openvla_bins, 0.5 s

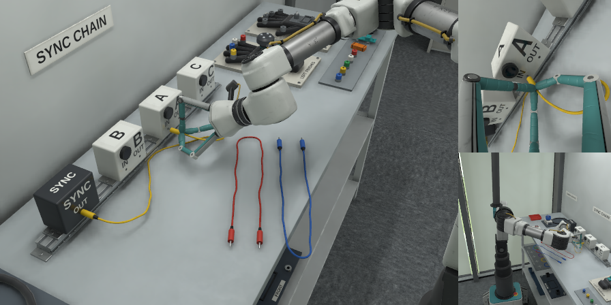R -130 -42 1117, -76 21 62, 51 78 36, 2, tips 0 -4 164, 8 4 167, -8 3 167. Base. Camera 714, 0 -77 -64

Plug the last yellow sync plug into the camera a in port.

122 126 131 128 128 128 0 128 128 128 128 128 128 128 128 128 128 128 128
